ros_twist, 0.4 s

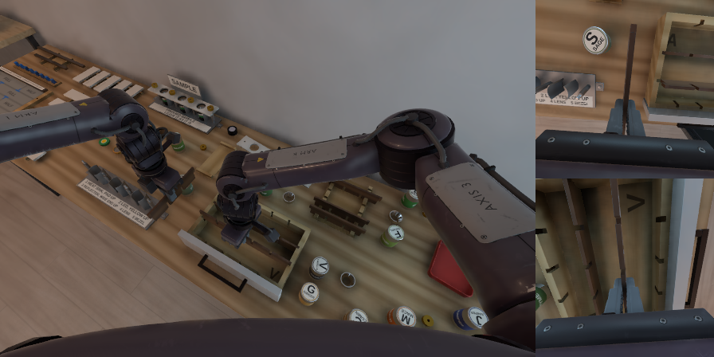R 396 67 80, 2 4 -100, -87 50 0, 5. L 489 269 151, -1 0 -100, -50 -87 0, 5. Base. Head 0 55. Camera 129 2 747, 57 0 -82, 0 -100 0

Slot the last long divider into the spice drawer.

right_twist: {linear: {x: 0.004, y: 0.005, z: -0.021}, angular: {x: 0.00, y: 0.00, z: 0.00}}
right_gripper: {position: 0.000}
left_twist: {linear: {x: 0.000, y: 0.000, z: 0.000}, angular: {x: 0.00, y: 0.00, z: 0.00}}
left_gripper: {position: 0.000}
cmd_vel: {linear: {x: 0.000, y: 0.000}, angular: {z: 0.000}}
head: {pan: 0.00, tilt: 0.00}
